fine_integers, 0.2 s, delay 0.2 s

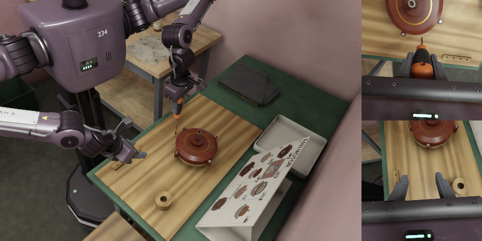R 419 -56 210, 0 67 -74, 100 0 0, 52. L 384 164 248, 0 1 -100, 13 -99 0, 32. Base. Camera 865 -371 924, -45 53 -72, 70 71 8
41903,-5564,21012,-17946,-17888,-6863,5187,38412,16425,24809,-31295,-2077,-58,3156,0,0,0

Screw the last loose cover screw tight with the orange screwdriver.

41943,-5591,21023,-17945,-17890,-6864,5187,42679,12085,24601,-28889,-12428,-116,0,-1,-14,-1
